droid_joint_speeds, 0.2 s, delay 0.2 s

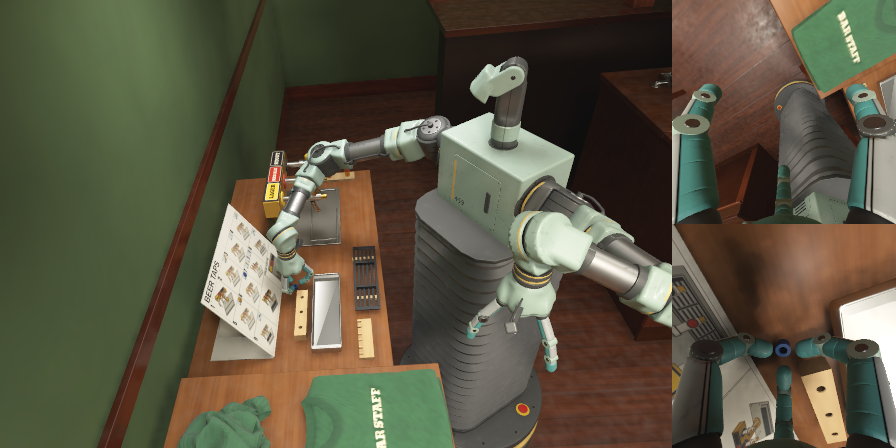R joints 64 51 -92 80 -126 80 90, 491 -371 18, -4 -1 -100, -18 98 -1, 28, tips 0 -22 133, 20 11 132, -19 11 133. L joints 128 71 -94 120 -118 143 -34, 334 359 450, 0 0 -100, 84 -54 0, 142, tips 0 82 147, 71 -41 147, -71 -41 147. Torso joints 422. Base. Camera 849 687 1204, -35 -68 -65, -86 51 -8

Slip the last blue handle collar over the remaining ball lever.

[0.00, 0.00, 0.00, 0.00, 0.00, 0.00, 0.00, 0.80, 0.000, 0.000, 0.000, 0.000, 0.000, 0.000, 0.000, 0.000, 0.000, 0.00, 0.00, 0.00, 0.00, 0.00, 0.00, 0.00, 0.00, 0.000, 0.000, 0.000, 0.000, 0.000, 0.000, 0.000, 0.000, 0.000, 0.000, 0.000, 0.000, 0.00]
